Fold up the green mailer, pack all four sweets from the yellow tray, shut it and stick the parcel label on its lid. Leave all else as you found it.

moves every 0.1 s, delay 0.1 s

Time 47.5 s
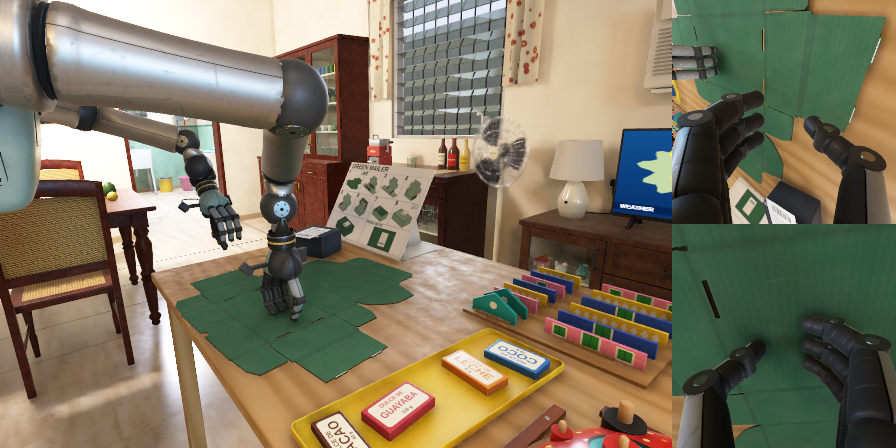C515 R476598444500600500437500577035t500473644i523525645m500526645r477526645e492492381 L433574506538581456447558562039t500529645i523472647m500473646r477473646e340487524

L538508512e544503502
L533518502
L525526494
L519528491
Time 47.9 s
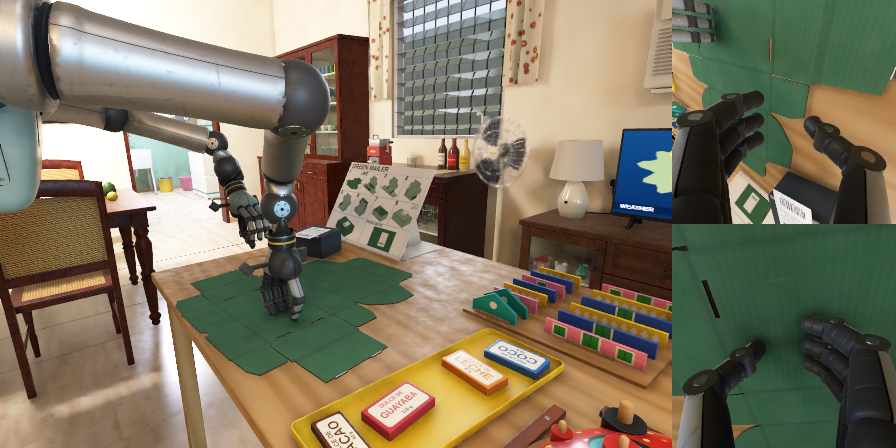C515 R476598444500600500437500577035t500473644i523525645m500526645r477526645e492492381 L449580510538581456447558562039t500529645i523472647m500473646r477473646e356490523

L510527493
L504524496
L502519498
L501515497
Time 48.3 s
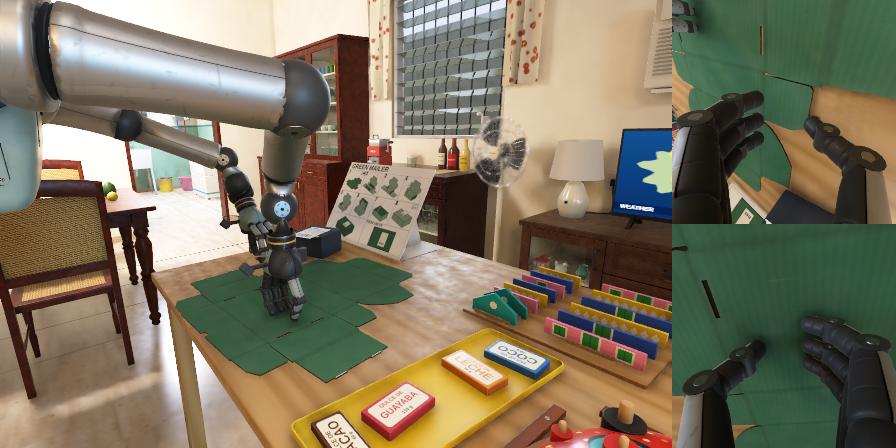C515 R476598444500600500437500577035t500473644i523525645m500526645r477526645e492492381 L453591508538582456447558562039t500529645i523472647m500473646r477473646e361496522

L502510496
L503507495
L505503495
L506501493
